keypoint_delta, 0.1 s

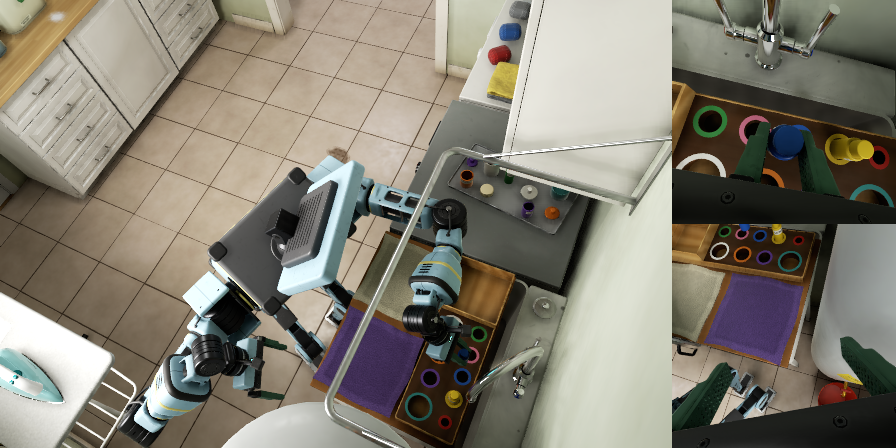R -344 1280 306, 58 82 0, 0 0 -100, 110. L 117 1453 370, 51 82 -25, -44 0 -90, 29. Base. Camera 1596, -14 87 48, 99 16 0

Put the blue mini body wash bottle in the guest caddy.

R500500500500499500500499500 L497516473501500502498500494
